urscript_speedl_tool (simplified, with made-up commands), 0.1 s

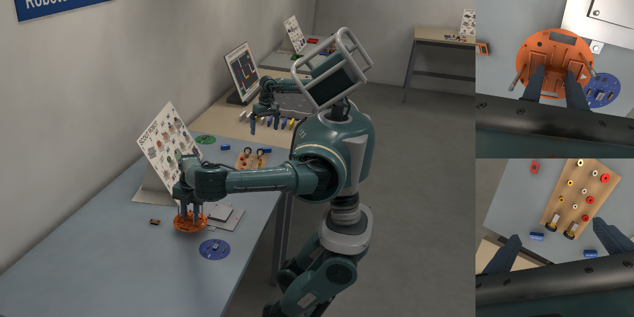R 147 798 1754, 0 100 0, -86 0 -50, 110. L -133 902 1235, 0 100 0, 94 0 -34, 31. Base. Camera 1819, 2 48 88, 100 -4 0

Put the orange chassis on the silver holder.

right: speedl(in_tool([0.000, 0.000, 0.000, 0.00, 0.00, 0.00]), a=5)
right: rq_move(0)
left: speedl(in_tool([0.178, 0.096, -0.019, 0.00, 0.00, 0.00]), a=5)
left: rq_move(255)
set_base([0.000, 0.000, 0.00])
